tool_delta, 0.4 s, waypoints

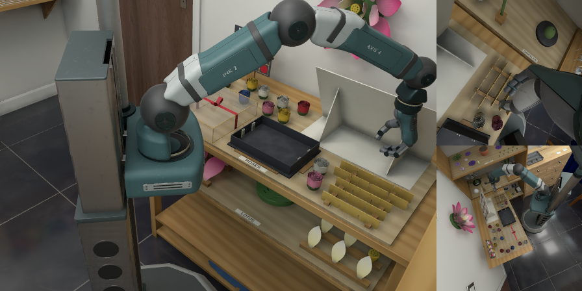R 493 652 928, -39 80 46, 52 60 -61, 20, tips 15 29 124, 21 64 125, 4 64 125. Base. Camera 859, 3 59 80, 100 -5 0

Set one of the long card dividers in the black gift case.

R553571584504496508499i500500500m500501500 B500500500
